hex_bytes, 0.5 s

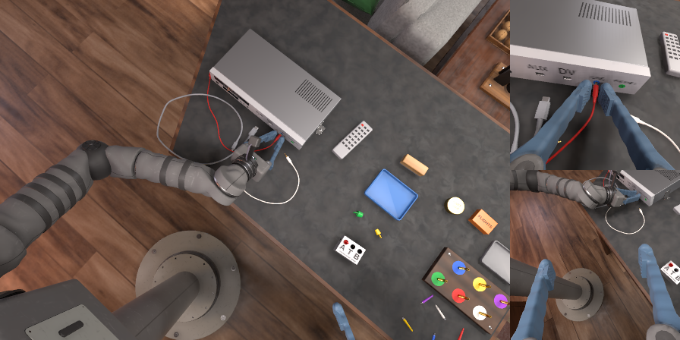R 99 613 -182, -40 66 64, 89 11 45, 124. L 71 909 263, 55 54 64, 76 0 -65, 12. Camera 947, 1 98 18, 100 -1 0

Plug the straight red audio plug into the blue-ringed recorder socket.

8008008008008008000008327FD8377E27D6812FFF
